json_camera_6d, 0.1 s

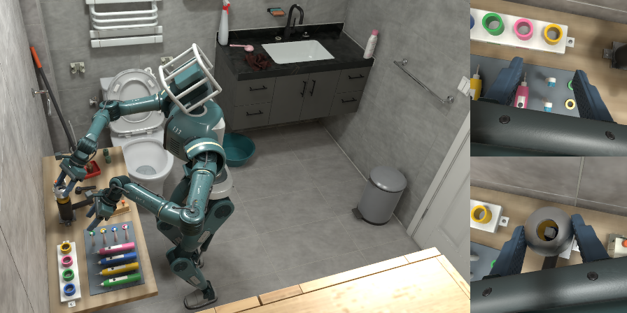R -698 132 1791, -53 84 13, -70 -52 50, 53. L -546 245 1676, -63 69 35, -29 -63 72, 60. Base. Camera 1492, 9 -75 -65
{"right": {"position": [-0.698, 0.132, 1.791], "rotation": [-0.485, -0.170, -0.858, -0.697, -0.517, 0.497], "gripper": 0.053}, "left": {"position": [-0.546, 0.245, 1.676], "rotation": [-0.718, -0.360, -0.595, -0.285, -0.628, 0.724], "gripper": 0.060}, "base": [0.000, 0.000, 0.000]}

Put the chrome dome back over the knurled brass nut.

{"right": {"position": [-0.699, 0.147, 1.804], "rotation": [-0.485, -0.171, -0.857, -0.697, -0.517, 0.498], "gripper": 0.043}, "left": {"position": [-0.547, 0.245, 1.676], "rotation": [-0.718, -0.360, -0.596, -0.285, -0.628, 0.724], "gripper": 0.060}, "base": [0.000, 0.000, 0.000]}
